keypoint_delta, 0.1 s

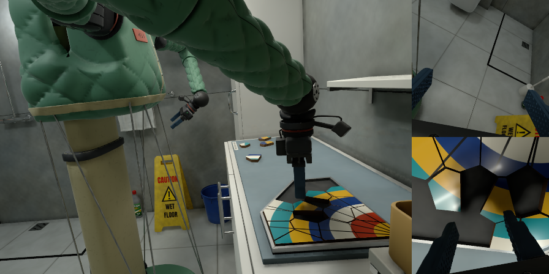R 186 242 516, 1 100 1, -31 1 -95, 55. L -207 182 1370, -84 55 1, -12 -20 97, 110. Camera 305, -2 20 98, 99 11 0

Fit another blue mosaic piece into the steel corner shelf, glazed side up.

R505492557514501494487501506 L500500500501500500500500500
